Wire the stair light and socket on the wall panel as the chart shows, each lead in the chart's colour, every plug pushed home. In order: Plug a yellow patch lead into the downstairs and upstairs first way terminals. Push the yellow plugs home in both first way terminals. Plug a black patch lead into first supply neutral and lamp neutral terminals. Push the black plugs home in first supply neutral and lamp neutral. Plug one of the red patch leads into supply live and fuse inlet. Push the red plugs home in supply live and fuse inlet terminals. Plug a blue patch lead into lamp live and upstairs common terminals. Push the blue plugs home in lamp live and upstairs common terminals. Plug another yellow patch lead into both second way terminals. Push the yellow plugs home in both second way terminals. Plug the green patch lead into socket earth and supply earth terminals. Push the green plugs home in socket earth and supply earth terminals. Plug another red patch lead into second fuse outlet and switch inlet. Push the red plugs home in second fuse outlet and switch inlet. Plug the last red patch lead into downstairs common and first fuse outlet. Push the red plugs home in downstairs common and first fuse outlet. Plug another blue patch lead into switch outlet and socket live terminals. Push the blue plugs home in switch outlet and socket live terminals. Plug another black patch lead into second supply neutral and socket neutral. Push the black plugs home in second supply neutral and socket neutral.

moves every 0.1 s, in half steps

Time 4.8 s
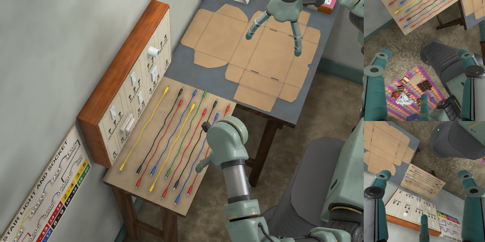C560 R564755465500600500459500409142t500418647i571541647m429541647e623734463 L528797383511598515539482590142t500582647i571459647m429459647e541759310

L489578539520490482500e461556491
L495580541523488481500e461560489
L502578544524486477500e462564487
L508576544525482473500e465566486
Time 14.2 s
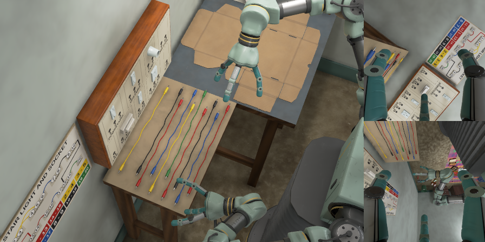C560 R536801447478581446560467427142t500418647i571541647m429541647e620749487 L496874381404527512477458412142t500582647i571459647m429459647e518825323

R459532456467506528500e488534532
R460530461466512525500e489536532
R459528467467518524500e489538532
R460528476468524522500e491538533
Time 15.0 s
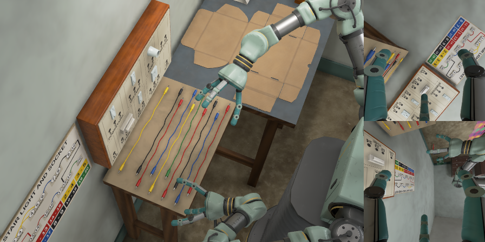C560 R520813439442548434548455425142t500418647i571541647m429541647e618761499 L496874381404527512477458412142t500582647i571459647m429459647e518825323

R480552524484544502500e495542530
R487560534488546497500e495542528
R495570539493548495500
R505580547497548490500e495540524
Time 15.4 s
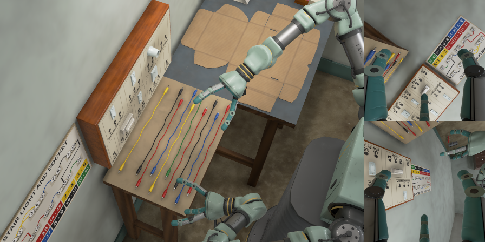C560 R517825445426545450524448418142t500418647i571541647m429541647e618768504 L496875381404527512477458412142t500582647i571459647m429459647e518825323

R514588553503546486500e493540523
R522596558509544482500e492540520
R530600559514542480500e489540517
R535600559519540479500e485542516
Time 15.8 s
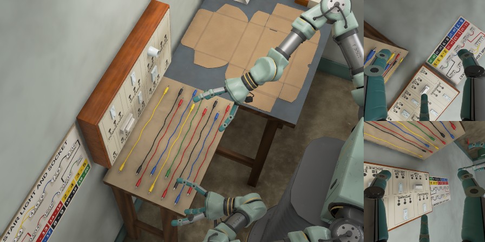C560 R520843457421556474495452412142t500418647i571541647m429541647e617776509 L496875381404527512477458412142t500582647i571459647m429459647e518825323

R539596558523538479500e480540512
R539590558527534481500e477538508
R539584558531530482500e474540505
R537576558532528485500e473542504
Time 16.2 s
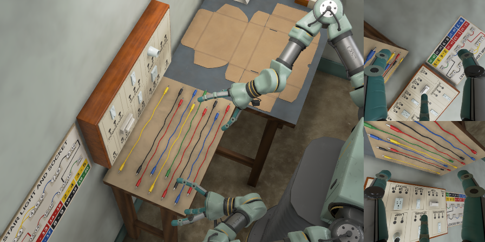C560 R527860468426567500472469409142t500418647i571541647m429541647e614783511 L496875381404527512477458412142t500582647i571459647m429459647e518825323

R536566557533526487500e470542501
R533556554533524492500e470544501
R529548548535520494500e467546498
R526540543536516497500e468548498
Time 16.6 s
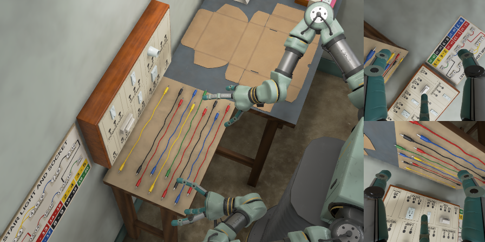C560 R533871479431568524458490410142t500418647i571541647m429541647e610791512 L496874381404527512477458412142t500582647i571459647m429459647e518825323

R524532537535514499500e472548500
R523526535534512501500e475548499
R521520530532510502500e474546494
R518514524532508502500e476544495
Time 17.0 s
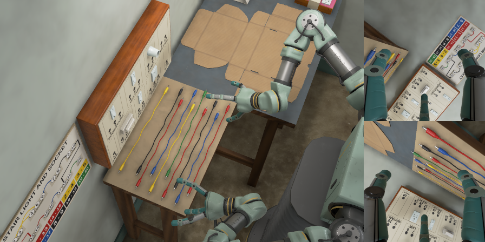C560 R537876486433561543452508413142t500418647i571541647m429541647e606800511 L496875381404527512477458412142t500582647i571459647m429459647e518825323

R517510517529506503500e480546496
R516506513529506503500e479546494
R516504508526504504500e483542495
R515500506526502506500e483540493
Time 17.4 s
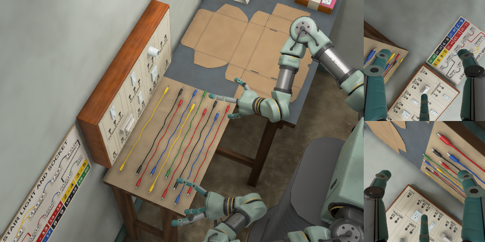C560 R539877489434551554449522417142t500418647i571541647m429541647e602808511 L496875381404527512477458412142t500582647i571459647m429459647e518825323

R512498503524500505500e487538495
R511498500524498505500e489538496
R510496497522498504500e491536496
R510494495519498505500
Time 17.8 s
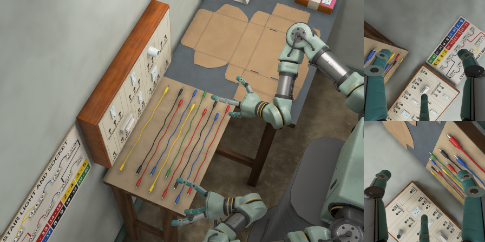C560 R541877489431541560449532420142t500418647i571541647m429541647e600814510 L496875381404527512477458412142t500582647i571459647m429459647e518825323

R509494493517498507500
R508494490515496506500
R506496490513496505500
R506494491512496503500
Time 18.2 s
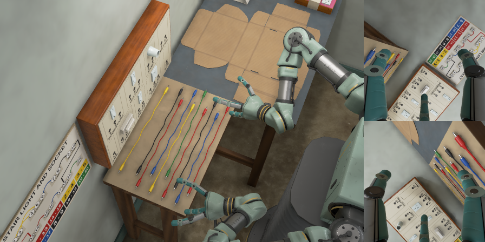C560 R542876488429533562450538422142t500418647i571541647m429541647e599819509 L496874381404527512477458412142t500582647i571459647m429459647e518825323

R506494491511498504500
R506494491509498504500
R506496491507498503500
R503494493506498502500
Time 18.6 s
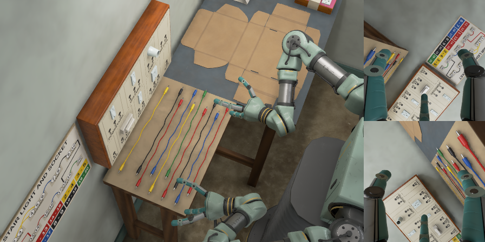C560 R542875487427528563450541424142t500418647i571541647m429541647e599823509 L496875381404527512477458412142t500582647i571459647m429459647e518825323

R503494493506498502500
hold
hold
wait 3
R503496497
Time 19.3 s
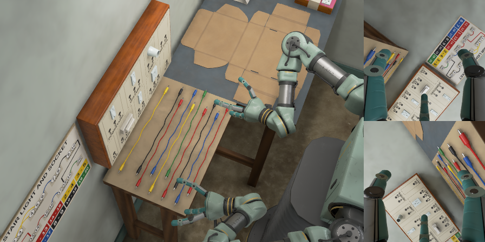C560 R542875486427527563451542424142t500418647i571541647m429541647e599824508 L496875381404527512477458412142t500582647i571459647m429459647e518825323

R506494496
hold
hold
hold
hold
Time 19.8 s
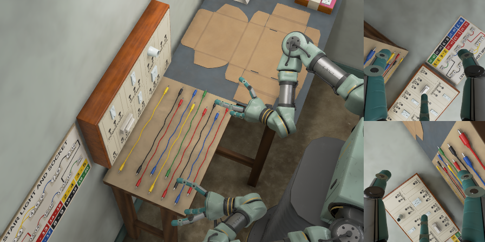C560 R543874486427527563451542424142t500418647i571541647m429541647e599824509 L496875381404527512477458412142t500582647i571459647m429459647e518825323

B504499500
B513495500
B524491500
B535487500
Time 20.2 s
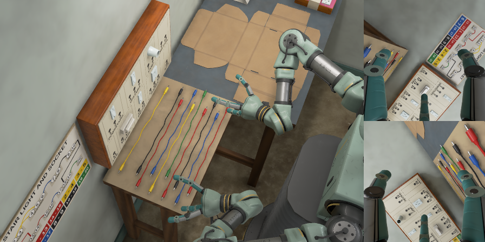C560 R538874490427526563450542424142t500418647i571541647m429541647e595824512 L492874385404526512477458412142t500582647i571459647m429459647e514825327

B543484500
B547482500
B547482499
B545484499
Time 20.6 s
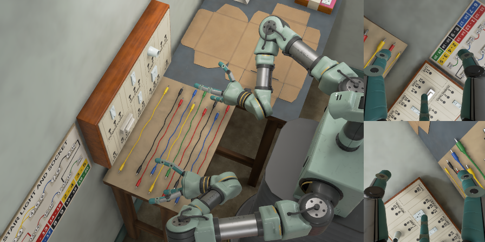C560 R522875506427527563451542424142t500418647i571541647m429541647e581824526 L476875401404527513477458412142t500582647i571459647m429459647e500825341

B539486500
B529489500
L507496494 B518493500
hold
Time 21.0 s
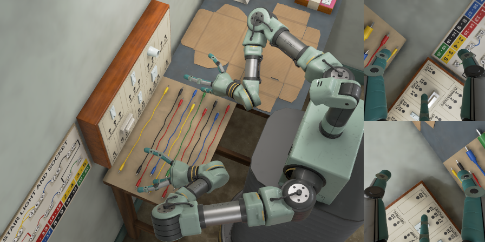C560 R514875514427527563451542424142t500418647i571541647m429541647e572825536 L467875409404527512477458412142t500582647i571459647m429459647e490825350

hold
hold
hold
hold
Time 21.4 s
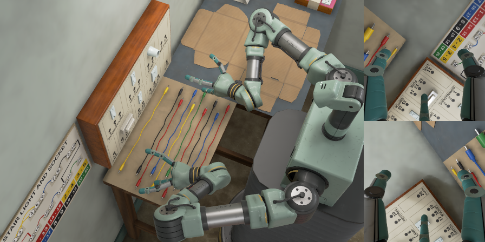C560 R515874513427527563450542424142t500418647i571541647m429541647e571825536 L469874408404527513477458412142t500582647i571459647m429459647e490825350

hold
hold
hold
hold
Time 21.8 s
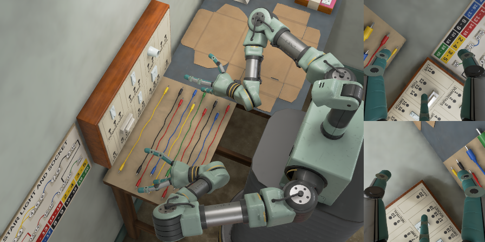C560 R515875514427527563450542424142t500418647i571541647m429541647e571824536 L468874408404527512477458412142t500582647i571459647m429459647e490825350

hold
hold
hold
R494504500500502496500t500506500i495497500m505497500 L495504502494500498500t500494500i495503500m505503500
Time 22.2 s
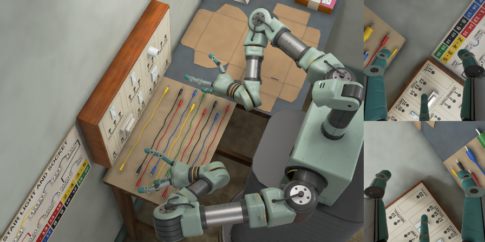C560 R515875513427527563450542424142t500418647i571541647m429541647e571824536 L468875408404527512477458412142t500582647i571459647m429459647e490825350

R487512501501502487500t500512500i490494500m510494500e487492490 L488512504490498494500t500488500i489506500m511506500e498490510
R471524502502504477500t500511500i490494500m510494500e478492485 L474522507481496488500t500489500i490506500m510506500e497486512
R463534502504504469500t500509499i491495499m509495499e468486477 L465532508476496484500t500491500i491505500m509505500e497486512
R452542503503506465500t500506500i491495500m509495500e459486469 L455538510469496479500t500494500i491506500m509506500e498492510
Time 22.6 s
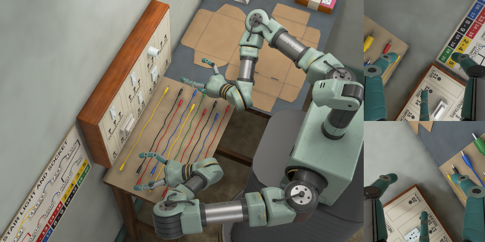C560 R509880514433536565455551426118t500432647i558533647m442533647e568823534 L463880409407535507475449418119t500568647i558466647m442466647e489823352

R449544504505506461500t500505500i490494500m510495500e462498470 L453542511468496477500t500495500i490506500m510506500e500502515
R449546504503508458500t500506500i490494500m510494500e463504468 L451542509465494475500t500495500i491505500m509505500e498500521
R453544505504508457500t500507500i490494500m510494500 L454540508465494475500t500493500i490505500m510505500
R453542505503508458500t500508500i490494500m510494500 L455536506465494475500t500492500i490505500m510505500
